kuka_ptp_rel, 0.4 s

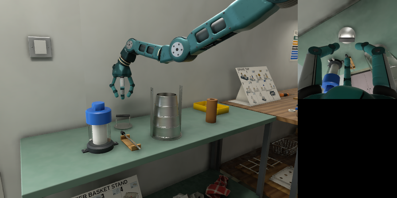R joints 17 56 45 13 -64 159, 691 -164 166, 0 0 -100, -100 -4 0, 48, tips 0 -32 153, 28 16 152, -28 16 152. Torso joints 758. Base. Camera 162 677 363, 41 -89 -22, -91 -42 0

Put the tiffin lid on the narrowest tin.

PTP_REL {A1 0.00, A2 -0.10, A3 0.42, A4 -0.03, A5 -0.30, A6 0.08}
GRIP(48.2)
SET_torso({t1 -39.8})
